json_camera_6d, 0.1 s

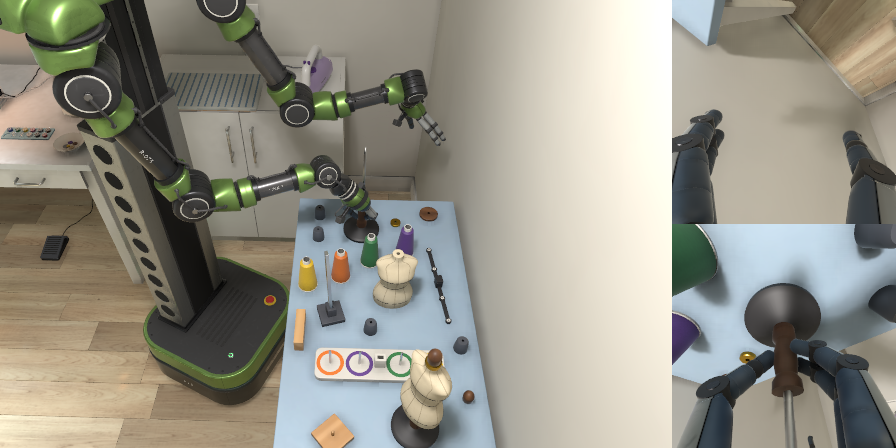R 77 -29 1555, 21 36 91, -84 -41 36, 15, tips 0 -17 145, 12 15 145, -12 16 146. L 293 -303 1719, 47 58 67, -51 -44 74, 126, tips 0 75 145, 12 -74 147, -12 -74 147. Base. Camera 1977, 0 -68 -74
{"right": {"position": [0.077, -0.029, 1.555], "rotation": [-0.497, 0.840, -0.218, -0.842, -0.405, 0.356], "gripper": 0.015, "thumb": [0.000, -0.017, 0.145], "index": [0.012, 0.015, 0.145], "middle": [-0.012, 0.016, 0.146]}, "left": {"position": [0.293, -0.303, 1.719], "rotation": [-0.724, 0.684, -0.087, -0.508, -0.445, 0.737], "gripper": 0.126, "thumb": [0.000, 0.075, 0.145], "index": [0.012, -0.074, 0.147], "middle": [-0.012, -0.074, 0.147]}, "base": [0.000, 0.000, 0.000]}

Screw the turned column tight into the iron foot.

{"right": {"position": [0.076, -0.031, 1.554], "rotation": [-0.841, 0.536, 0.068, -0.380, -0.676, 0.631], "gripper": 0.000, "thumb": [0.000, 0.002, 0.136], "index": [0.012, 0.003, 0.140], "middle": [-0.012, 0.001, 0.140]}, "left": {"position": [0.293, -0.303, 1.720], "rotation": [-0.724, 0.684, -0.087, -0.508, -0.444, 0.738], "gripper": 0.126, "thumb": [0.000, 0.075, 0.145], "index": [0.012, -0.074, 0.147], "middle": [-0.012, -0.074, 0.147]}, "base": [0.000, 0.000, 0.000]}
